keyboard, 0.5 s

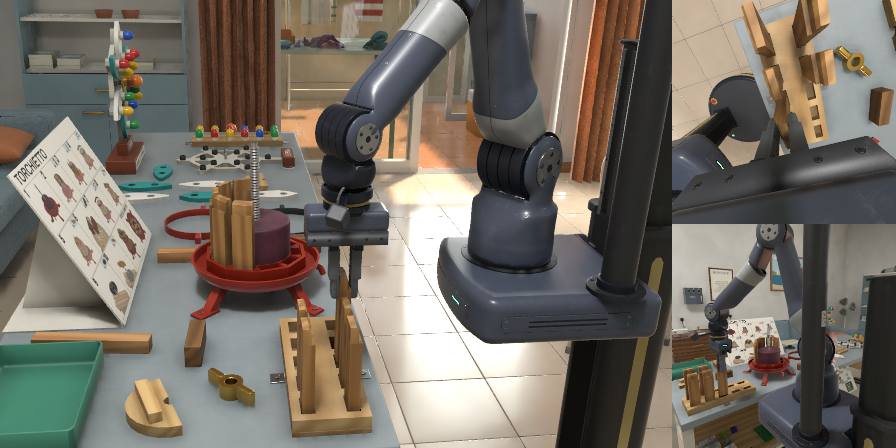R 22 442 934, 0 100 0, -99 0 -14, 15. Base. Camera 587, 1 35 94, 100 -2 0

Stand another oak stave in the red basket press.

> d1 r118 w7 q10 x15
